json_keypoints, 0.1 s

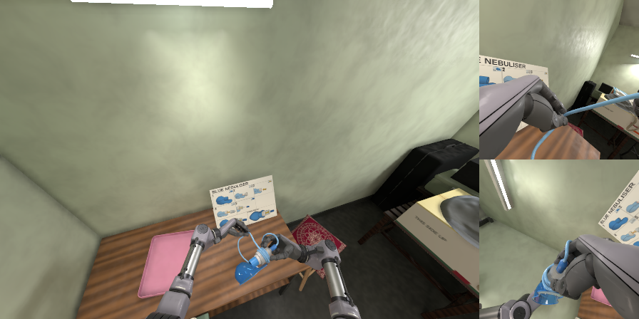R 490 -77 385, -60 73 31, 78 62 7, 27, tips 13 29 124, 23 71 125, 5 72 126, -12 43 56, -28 40 51. L 623 14 254, -4 -89 -45, -97 14 -20, 0, tips 15 -36 126, 21 -53 126, 5 -50 127, -11 -47 122, -28 -49 109. Base. Head 6 40. Camera 245 9 1028, 76 8 -64, 10 -99 0
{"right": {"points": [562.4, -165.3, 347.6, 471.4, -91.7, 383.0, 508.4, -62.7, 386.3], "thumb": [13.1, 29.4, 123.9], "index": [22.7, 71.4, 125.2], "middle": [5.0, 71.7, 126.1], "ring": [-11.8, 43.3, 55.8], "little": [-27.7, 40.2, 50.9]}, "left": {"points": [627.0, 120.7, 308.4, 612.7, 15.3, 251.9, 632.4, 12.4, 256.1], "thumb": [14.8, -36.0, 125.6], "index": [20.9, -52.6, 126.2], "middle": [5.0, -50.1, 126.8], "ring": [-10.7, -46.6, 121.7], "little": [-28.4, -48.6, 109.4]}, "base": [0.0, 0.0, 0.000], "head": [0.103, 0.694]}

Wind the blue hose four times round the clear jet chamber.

{"right": {"points": [567.7, -156.1, 365.2, 484.5, -76.1, 401.7, 511.0, -58.5, 409.0], "thumb": [21.1, 73.0, 101.1], "index": [20.7, 47.9, 117.3], "middle": [5.0, 46.1, 115.3], "ring": [-11.7, 43.4, 55.8], "little": [-27.6, 40.3, 50.9]}, "left": {"points": [627.3, 121.9, 314.0, 612.3, 12.2, 266.6, 631.7, 9.7, 270.6], "thumb": [15.8, -49.0, 121.7], "index": [19.9, -44.5, 123.3], "middle": [5.0, -44.8, 124.5], "ring": [-10.3, -46.5, 121.7], "little": [-28.6, -48.8, 109.4]}, "base": [0.1, 0.1, 0.000], "head": [0.101, 0.694]}
